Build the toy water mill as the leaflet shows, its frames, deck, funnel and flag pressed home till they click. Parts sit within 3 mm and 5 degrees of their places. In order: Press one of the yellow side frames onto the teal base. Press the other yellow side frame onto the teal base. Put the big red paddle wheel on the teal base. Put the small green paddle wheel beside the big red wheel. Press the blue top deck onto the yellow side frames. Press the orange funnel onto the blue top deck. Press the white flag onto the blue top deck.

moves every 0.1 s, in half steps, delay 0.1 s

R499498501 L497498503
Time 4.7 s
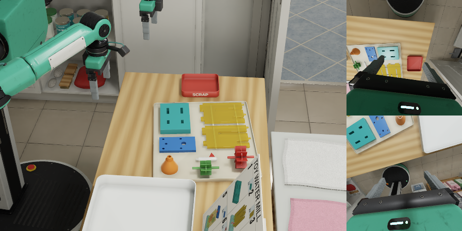C538 R444763628500600499479499402110e377721565 L481759710500600499520501598110e458716800

B502497500
B507488500
B514477500
B521466500
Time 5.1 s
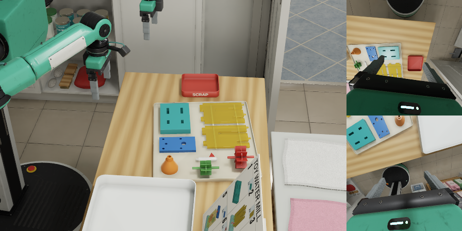C538 R445762626500600499479499402110e378721562 L482759708500600499520501598110e459716798

B526458500
B530451501
B533447501
B533447500
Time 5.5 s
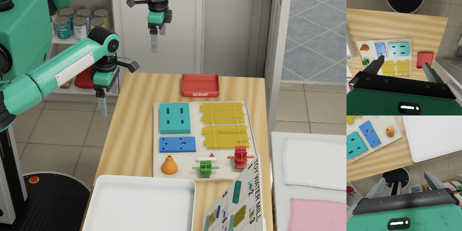C538 R453763604499600499479499402110e385721543 L490759686500600499520501598110e466716779

B531450500
B528455500
B523462500
B517472500
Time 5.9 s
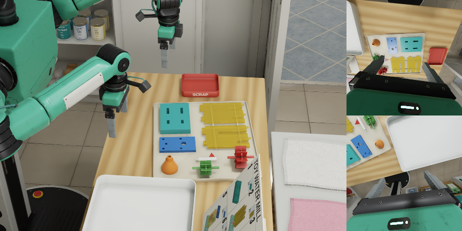C538 R461763580499600500479500402110e394721519 L498759662500600500520500598110e474716755

B511482500
hold
R497496508 L498498507
hold
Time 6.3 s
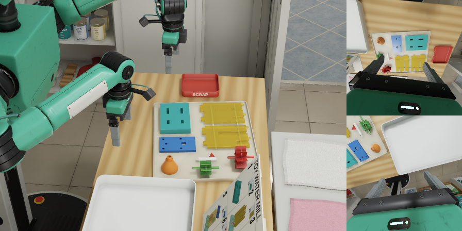C538 R464763574499600500479499402110e397720510 L501759655500600500520500598110e477716747

hold
hold
hold
hold
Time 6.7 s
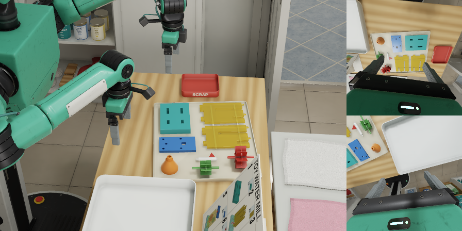C538 R464763574499600500479499402110e397721510 L501759655499600500520500598110e478716746

hold
hold
hold
L508520512500498500494
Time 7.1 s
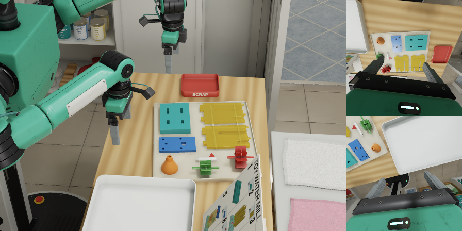C538 R463762574500600499479499402110e397721510 L501759656500600500520501598110e477716746

L517544525500496500500
L525562537500494500500
L531572544500492500500
L537580550500492500500
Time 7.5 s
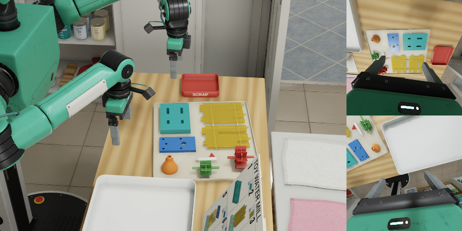C538 R464763574499600499479499402110e397721510 L505769661500600500517500599104e478721750

L541586552500492500500e498542537
L539586553500490500500
L539586553500490497500
L538586552500492497500
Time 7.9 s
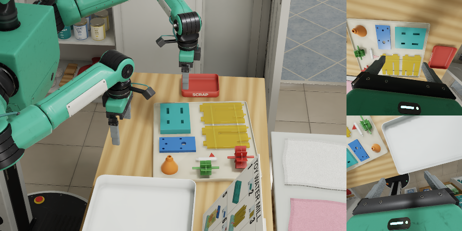C538 R464762574500600499479499402110e397721510 L515790673500600500509500600104e477732760

L537586548500492500500
L531580542500492500500
L525576534501492499500
L517566525500492497500
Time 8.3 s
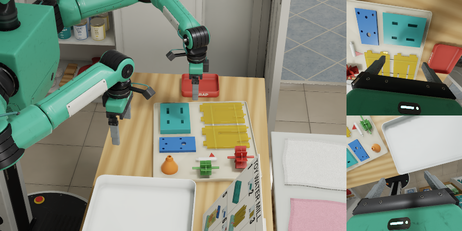C538 R464762575499600499479499402110e397721510 L522808682499600500504500600104e477742764

L512560516499492499500e503524497
L506550510500494500500
L502538506500496500500
L500522503
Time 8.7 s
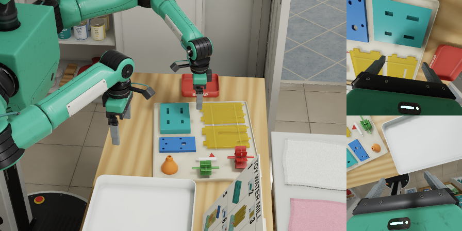C538 R464762574499600499479499402110e397721510 L524819685500600500499500600104e477745764

hold
hold
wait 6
L496496501
hold
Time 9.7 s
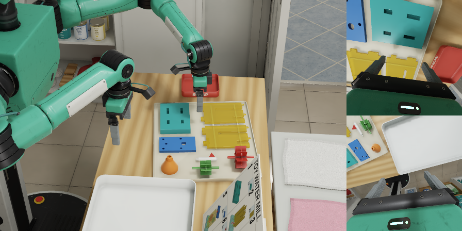C538 R464762574499600499479499402110e397721510 L524821685500600500499500600104e477746764

hold
hold
L499516501500498500500
L501534501
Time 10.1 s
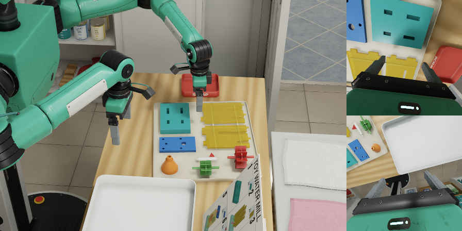C538 R464762574499600499479499402110e397721510 L524821685500600500499500600104e477746764

L501544501
L504544502
L504540502
L501534501
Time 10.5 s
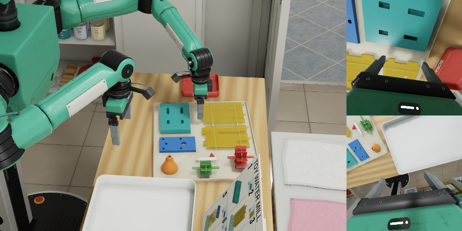C538 R464762574499600499479499402110e397721510 L525830685499600500498500600104e477751763

L501524501
L501518501
hold
hold
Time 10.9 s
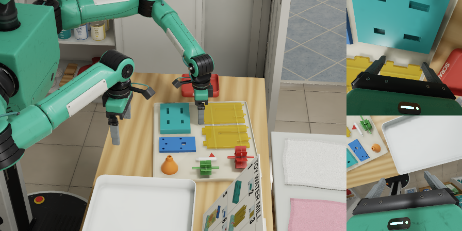C538 R464762574499600499479499402110e397721510 L526836685500600500498500600104e478754762

L497498500500500497460
L497498500500500497460
L499498501500500500460
L499498501500500500490
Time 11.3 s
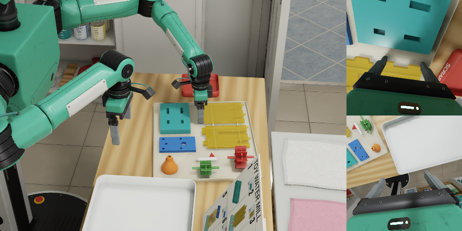C538 R464762574499600499479499402110e397721510 L526836685500600500498500600094e478754762

L499498501500500500490
L499498501500500500490
hold
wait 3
R514498519503516503460 L497470500
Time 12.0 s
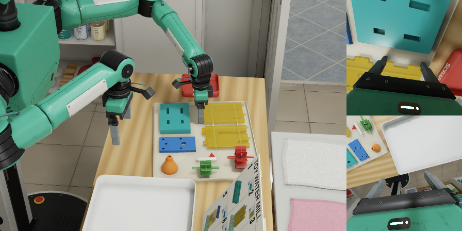C538 R464762574499600499479499402110e397721510 L526836685500600500498500600094e478754762

R532498539505534506460 L497442500
R549496555508546509460 L500440500493506495500
R561492566509554510462e571476547 L499452499489514491500
R572490575509560513500e583474560 L496458496483522483500
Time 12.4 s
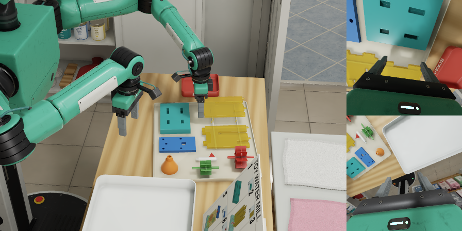C538 R472762583495600505454502411055e410717518 L526826685502600497501503600094e476749766

R577488578509562516500e584478567 L488462489477530477500
R580488581509562516500e585486575 L478460482473538470500
R580486581507562517500e583488582 L469458477473542463500
R582486580504562520500e580488590 L459458472473542457500
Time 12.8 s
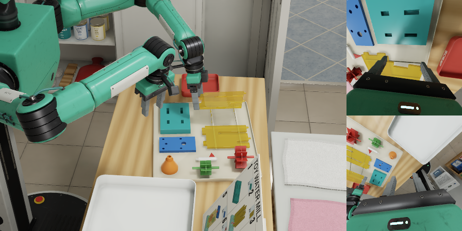C538 R489760600487598515419498441046e427713533 L523817682518596478527517595094e469749778

R582486580503562521500 L454460469474540456500
R583486582504564523500 L450460467477540453500
R579490580503564524500 L450460467479538452500
R575494578500566530500 L451462469482534452500
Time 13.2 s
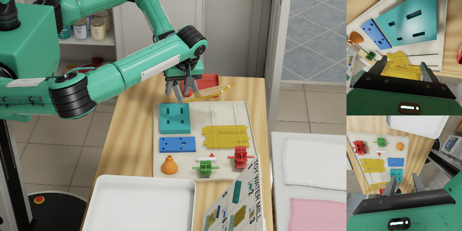C538 R505757616480595524404485478046e439712549 L515810676536583456556518581094e462751787

R568496576498568531500 L455464473484528455500e471518528
R557502570497566532500 L465468478488520462500e481516517
R546508564496566535500 L473474481492516470500e487514512
R529514554495562537500 L484486488495508483500
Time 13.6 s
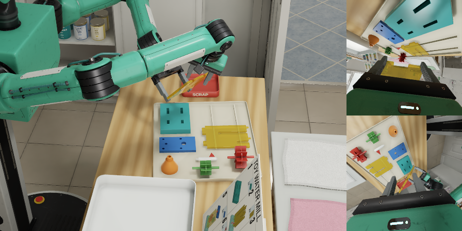C538 R521757634471589535414460531046e453717577 L505802670549561438577503564094e455755794

R514518543495556534500 L493494495
R502520530495544528500
R495518518496534522500
R491510508498520513500
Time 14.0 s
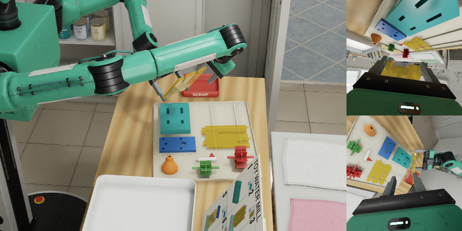C538 R525761643466583543441445559046e456722585 L504801669551557436578500562094e454756794

R493504501
R496498498500500500500
hold
hold
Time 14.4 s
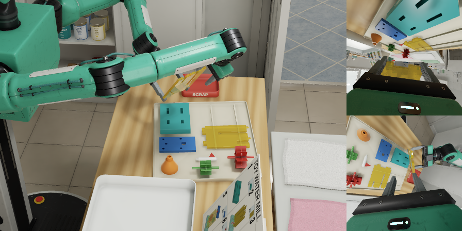C538 R524762644464582545449443564046e457723584 L504801669551557436578500562094e454755795

hold
hold
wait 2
R493496495 L497498497
hold
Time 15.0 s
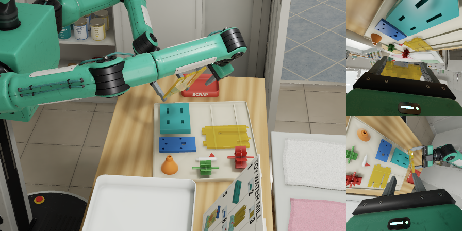C538 R524762644464582545449443564046e457723584 L504801669551558436578500562094e454755795

hold
L497498497
hold
hold
R487498509
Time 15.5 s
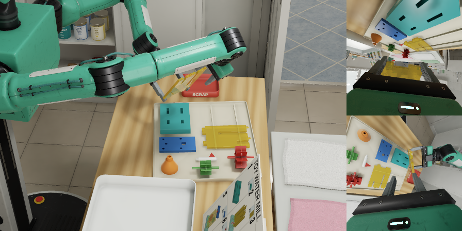C538 R524762644464582545449443564046e456723584 L504801669551558436578500562094e455756794

R476500530501500501500
R468508542
R466522546501500504500e498504504
R466532540e500504503
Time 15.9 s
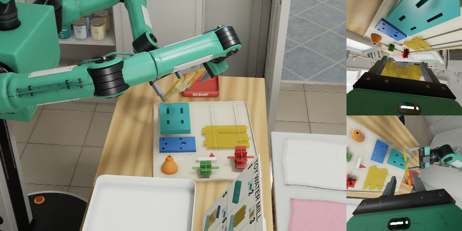C538 R518765652463581545450442564046e456722583 L504801669551557436578500562094e455756794

R473538530e501510499
R481532517e502514496
R484526512
R490514506
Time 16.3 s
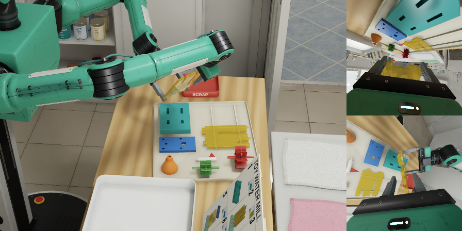C538 R514772657462581545450441564046e456723581 L504801669551558436578500562094e455756794

R494504502
hold
hold
R496496498501500499460
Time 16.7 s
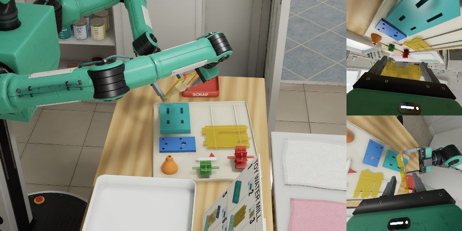C538 R514773658462581545451441564046e456723581 L504801669551557436578500562094e455756794

R496498498501500499460
R497498497500500500460
R497498497500502500477
hold
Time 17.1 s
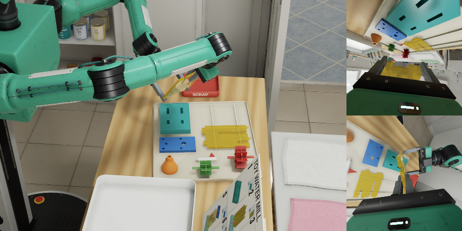C538 R514773657462581546450441564007e456723581 L504801669551558436578501562094e455756794

R497496500500500500500 L499498499500500497500
hold
hold
L496498498
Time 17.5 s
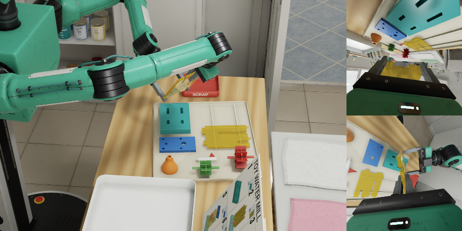C538 R514773658463581545450442564007e456723581 L504801669551557436578500562094e455756794

hold
hold
R497498497
L497498497501500499510
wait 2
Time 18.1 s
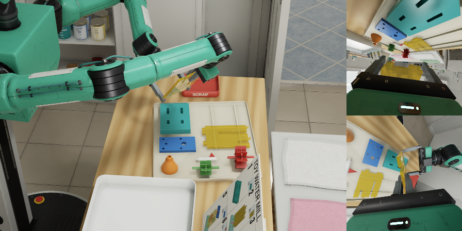C538 R514773657463581546451441564007e456723581 L504801669551558436578500562104e455756794

R500488494500498497500 L490488509
R508472485499496496500 L476474527
R508468485497488487500 L468468533501502501500
R505478493496478477500 L468470533505502506500
